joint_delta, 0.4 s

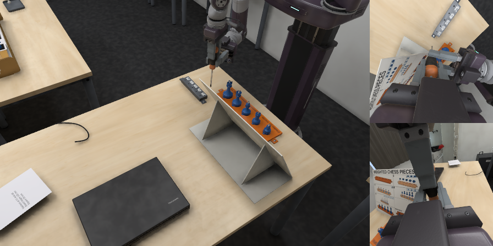R joints -26 58 54 78 1 -95 0, 496 16 254, 90 42 -9, 42 -91 0, 32. L joints -22 46 17 78 0 39 -44, 497 16 292, -1 0 -100, -91 -41 1, 30. Torso joints 871. Base. Camera 1100 761 942, -36 -56 -75, -85 53 0

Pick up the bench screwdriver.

R500499500501499501500518 L501501500499500501499497 B500500500
